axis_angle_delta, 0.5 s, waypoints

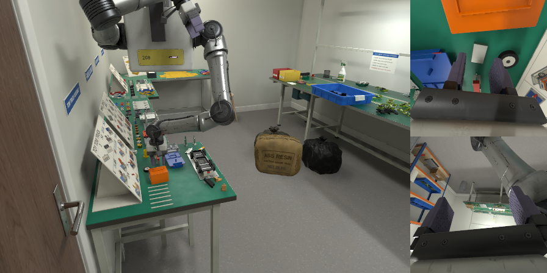R 207 166 647, 16 43 -89, -95 -16 -25, 94. L 196 -38 49, 0 0 -100, 5 -100 0, 40. Base. Camera 1332 155 674, -92 3 -40, 4 100 -1

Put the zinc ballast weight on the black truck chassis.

right position: 0.0 0.0 0.0
left position: 0.0 0.0 -3.1; rotation: -0.72 -0.01 0.69 0.5
base: 0.0 0.0 0.0
